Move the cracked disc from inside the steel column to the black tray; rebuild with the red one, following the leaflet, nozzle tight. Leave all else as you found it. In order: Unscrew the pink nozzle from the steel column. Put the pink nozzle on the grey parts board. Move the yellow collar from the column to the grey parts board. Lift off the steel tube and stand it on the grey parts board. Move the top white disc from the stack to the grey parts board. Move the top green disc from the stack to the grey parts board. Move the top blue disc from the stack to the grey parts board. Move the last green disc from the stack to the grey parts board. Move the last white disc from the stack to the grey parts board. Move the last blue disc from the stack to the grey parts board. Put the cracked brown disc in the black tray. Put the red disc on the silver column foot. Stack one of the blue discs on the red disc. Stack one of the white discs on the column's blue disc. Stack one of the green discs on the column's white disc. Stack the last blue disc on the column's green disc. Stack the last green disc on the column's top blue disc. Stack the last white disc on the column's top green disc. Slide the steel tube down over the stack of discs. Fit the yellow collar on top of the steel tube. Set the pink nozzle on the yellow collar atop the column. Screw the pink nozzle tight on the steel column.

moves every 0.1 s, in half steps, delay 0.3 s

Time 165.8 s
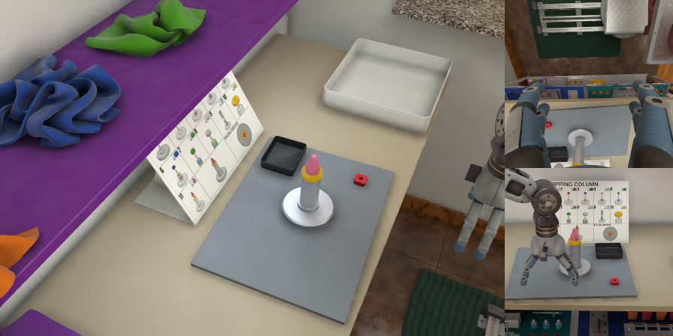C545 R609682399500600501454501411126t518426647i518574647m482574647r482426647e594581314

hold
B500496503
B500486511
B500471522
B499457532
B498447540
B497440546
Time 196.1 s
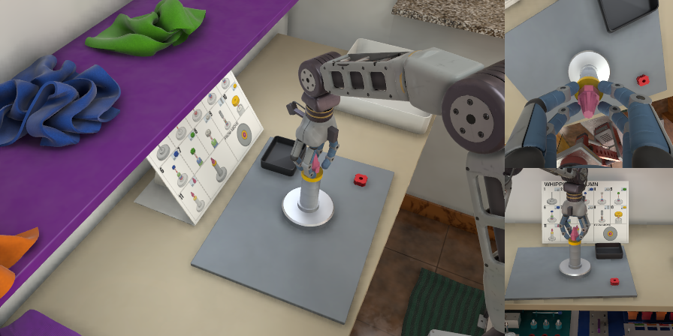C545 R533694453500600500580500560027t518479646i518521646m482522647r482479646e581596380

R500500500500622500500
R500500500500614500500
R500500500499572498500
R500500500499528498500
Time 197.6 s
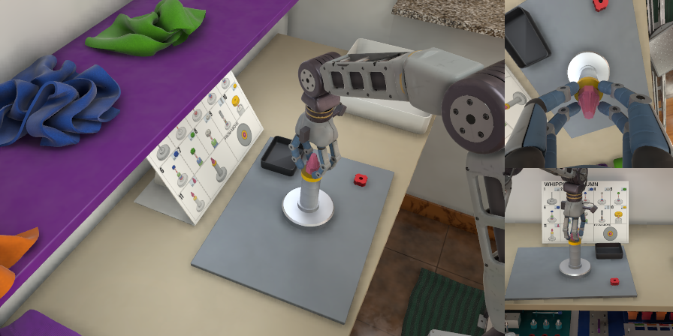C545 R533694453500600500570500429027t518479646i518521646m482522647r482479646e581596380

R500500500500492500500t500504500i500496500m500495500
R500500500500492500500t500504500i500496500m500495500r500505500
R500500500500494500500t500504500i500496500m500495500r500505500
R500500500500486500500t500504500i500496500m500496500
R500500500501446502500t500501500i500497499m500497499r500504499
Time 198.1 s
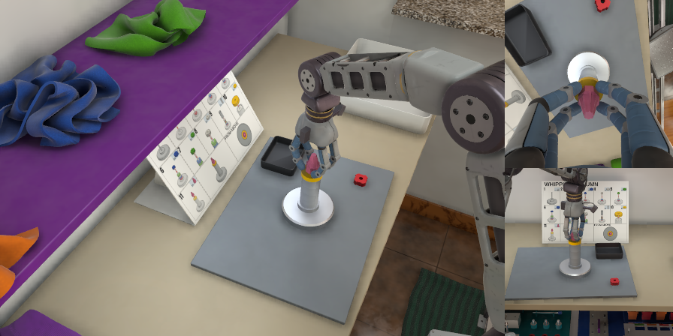C545 R533694453500600500573500431018t518483646i518517646m482518647r482483646e581596380

R500500500501404502500t500504498i500492497m500492496r500509496
R500500500500384500500t500507496i500487494m500487494r500514493
R500500500500378500500t500509496i500486494m500487494r500516493
R500498500498378501500
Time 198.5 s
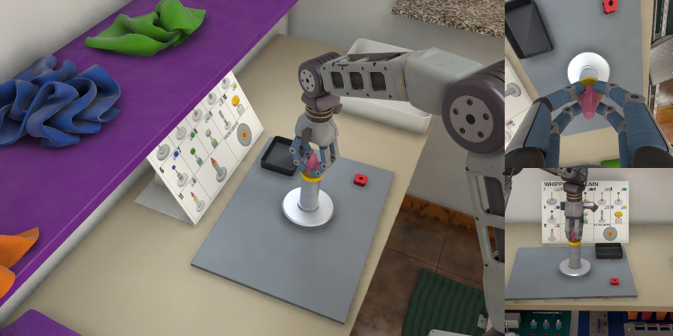C545 R533694453500600500584500446012t518487646i518515647m482513647r482485647e581596380

R500498500498378501500t500507497
R500498500498378501500
R500498500500376503500i500487494
R500498500500378503500
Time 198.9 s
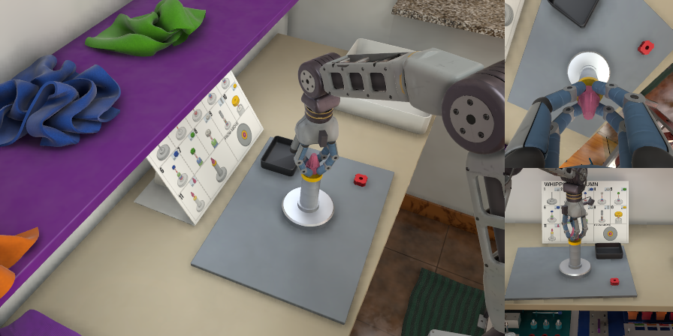C545 R533694453500600500596500529008t519489645i518513645m482511645r482487646e581596380

R502498499501378502500
R502498499500378500500
R500498500500376500500
R500498500498378501500
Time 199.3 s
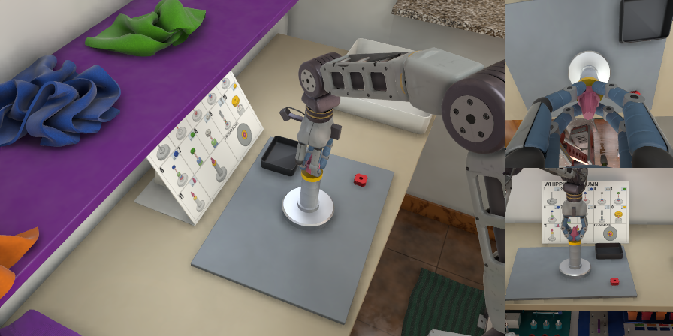C545 R533694453500600500537500593008t519489645i518513645m482511645r482487646e581596380

R500496500498378501500
R500498500500378500500
R500498500500378500500
R502496499498378501500
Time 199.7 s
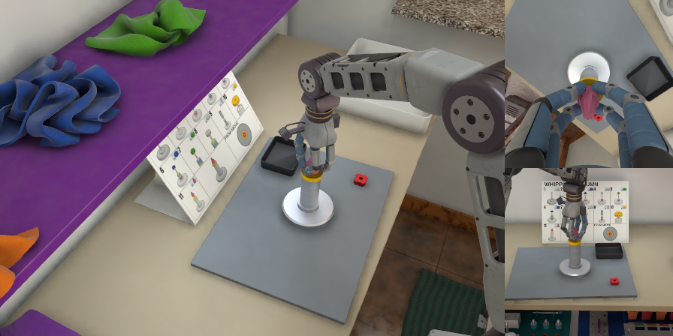C545 R533694453500600500451500587008t519489645i518513645m482511645r482487646e581596380

R500498500498376501500
R500498500500376503500
R500498500501378502500
R500498500500378500500
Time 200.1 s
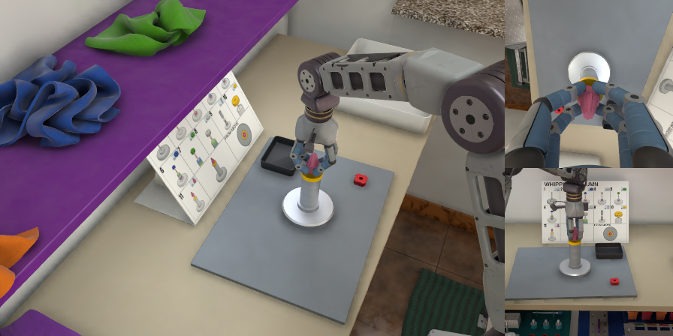C545 R533694453500600500401500517008t519489645i518513645m482511645r482487646e581596380

R500498500500378500500
R500498500498378501500
R500498500498378501500
R500498500500378500500
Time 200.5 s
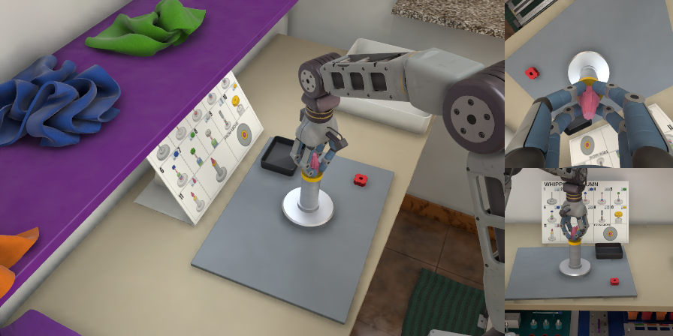C545 R533694453500600500425500434007t519489645i518513645m482511645r482487646e581596380

R500498500501386502500
R500498500500426500500
R500498500500472500500
Rr501515493
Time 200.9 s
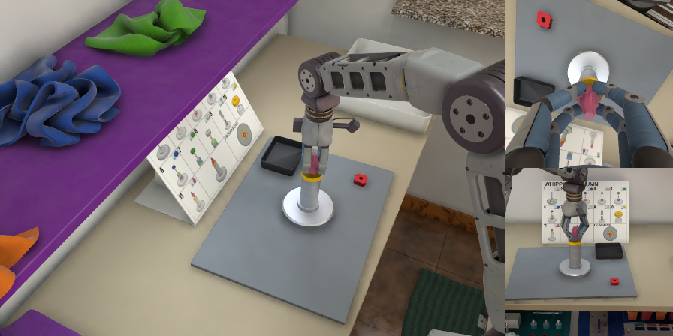C545 R533694453500600500504500400007t519489645i518513645m482511645r482487646e581596380

R500498500500500500500i501486494r501515493
Rt500504498i501490496m501492497r501512495
R500498500500502500500t500501499i500496499m500497499r500504499
R500498500500506500500t500499500i500501500m500501500r500499500
